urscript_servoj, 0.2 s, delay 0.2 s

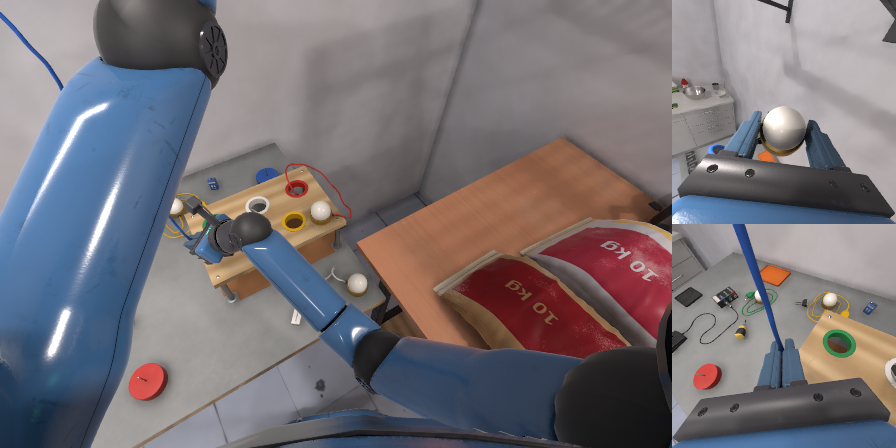R joints -40 23 85 21 -59 152, 540 256 1092, 37 71 -60, 90 -43 4, 6. L joints -20 102 61 -88 -103 -162, 597 257 1833, 31 93 -22, 95 -31 1, 61. Torso joints 818. Base. Head -8 55. Camera 103 -10 1733, 57 -8 -82, -14 -99 0
servoj([-0.6939, 0.4054, 1.4813, 0.3705, -1.0318, 2.6464]) # right
rq_move(238) # right
servoj([-0.3543, 1.7722, 1.0701, -1.5378, -1.7908, -2.8263]) # left
rq_move(89) # left
set_torso([0.818])
set_base([0.000, 0.000, 0.0000])
set_head([-0.1386, 0.9591])

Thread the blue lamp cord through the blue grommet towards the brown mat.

servoj([-0.6156, 0.1772, 1.6482, 0.5424, -0.7400, 2.5471]) # right
rq_move(254) # right
servoj([-0.4430, 1.7895, 0.9845, -1.6238, -1.7335, -2.7625]) # left
rq_move(116) # left
set_base([0.000, 0.000, -0.0001])
set_head([-0.1387, 0.9579])
